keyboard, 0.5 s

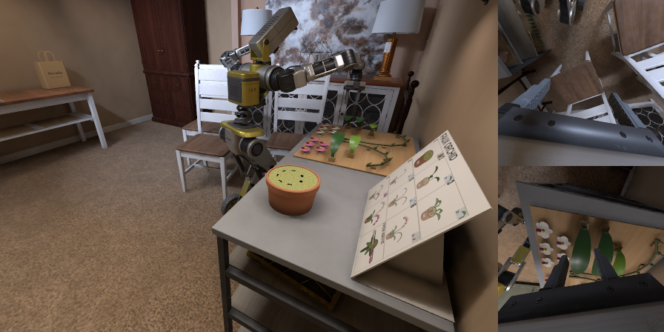R 622 312 1430, -9 97 -24, 99 6 -11, 48. L 111 198 1766, 11 99 8, -57 0 82, 110. Base. Camera 1244, 0 46 89, 100 0 0

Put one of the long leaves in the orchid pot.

R> d10 f36 w3 k3 e18 l2
